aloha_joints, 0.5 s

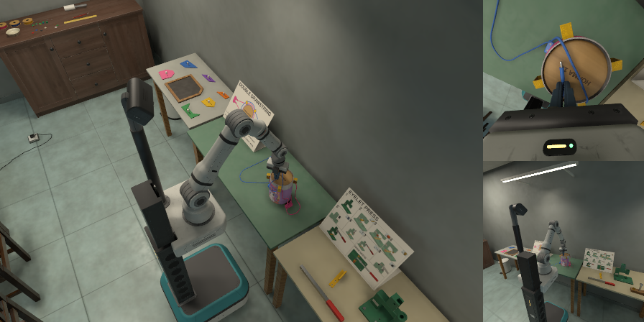R joints 0 33 115 0 32 -36, 540 3 199, 0 0 -100, 59 -81 0, 3. Torso joints 611. Base. Camera -224 -936 1718, 33 57 -76, 86 -52 -2
[-0.005, 0.576, 2.004, 0.007, 0.557, -0.629, 0.03, 0.611, 0.000, 0.000, 0.000]

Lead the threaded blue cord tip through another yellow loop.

[-0.180, 0.483, 2.204, -0.679, 0.547, 0.072, 0.00, 0.611, 0.000, 0.000, 0.000]
